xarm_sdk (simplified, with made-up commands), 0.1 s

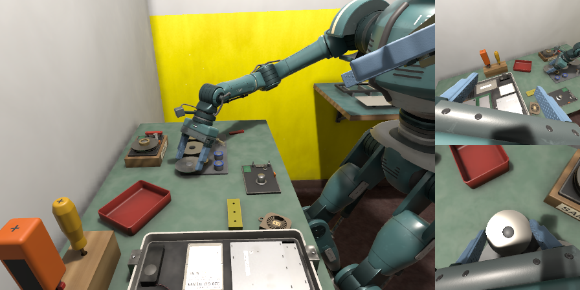R 611 -140 37, 43 28 -86, 54 -84 0, 83. L 432 269 381, 81 -36 -46, -54 -78 -33, 110. Base. Camera 657 532 461, -17 -86 -49, -98 22 -3
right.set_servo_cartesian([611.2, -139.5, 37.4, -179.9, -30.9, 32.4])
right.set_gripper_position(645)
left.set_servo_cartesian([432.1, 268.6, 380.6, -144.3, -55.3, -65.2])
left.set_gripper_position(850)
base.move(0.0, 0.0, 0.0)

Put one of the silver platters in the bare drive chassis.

right.set_servo_cartesian([611.2, -139.5, 50.3, -179.8, -31.0, 32.3])
right.set_gripper_position(568)
left.set_servo_cartesian([432.0, 268.5, 380.6, -144.3, -55.3, -65.2])
